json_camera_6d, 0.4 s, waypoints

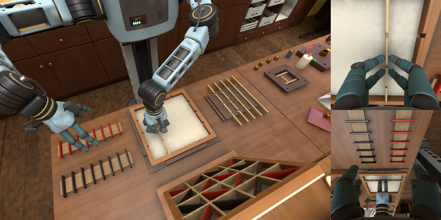R -256 59 507, 29 43 86, -41 -76 51, 112, tips 19 -66 131, 19 66 131, -19 66 131, -19 -66 131. L -35 71 664, 2 55 83, -91 35 -21, 7, tips 19 14 130, 19 -9 131, -19 -9 130, -19 14 131. Base. Camera 622, -1 -56 -83
{"right": {"position": [-0.256, 0.059, 0.507], "rotation": [-0.867, 0.497, 0.042, -0.408, -0.755, 0.513], "gripper": 0.112, "thumb": [0.019, -0.066, 0.131], "index": [0.019, 0.066, 0.131], "middle": [-0.019, 0.066, 0.131], "ring": [-0.019, -0.066, 0.131]}, "left": {"position": [-0.035, 0.071, 0.664], "rotation": [0.413, 0.755, -0.510, -0.911, 0.355, -0.212], "gripper": 0.007, "thumb": [0.019, 0.014, 0.130], "index": [0.019, -0.009, 0.131], "middle": [-0.019, -0.009, 0.130], "ring": [-0.019, 0.014, 0.131]}, "base": [0.000, 0.000, 0.000]}

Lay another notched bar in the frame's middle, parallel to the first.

{"right": {"position": [-0.256, 0.058, 0.507], "rotation": [-0.867, 0.497, 0.042, -0.408, -0.755, 0.513], "gripper": 0.112, "thumb": [0.019, -0.066, 0.131], "index": [0.019, 0.066, 0.131], "middle": [-0.019, 0.066, 0.131], "ring": [-0.019, -0.066, 0.131]}, "left": {"position": [-0.016, 0.047, 0.643], "rotation": [0.413, 0.754, -0.511, -0.910, 0.355, -0.213], "gripper": 0.012, "thumb": [0.019, 0.014, 0.131], "index": [0.019, -0.015, 0.131], "middle": [-0.019, -0.015, 0.130], "ring": [-0.019, 0.015, 0.131]}, "base": [0.000, 0.000, 0.000]}
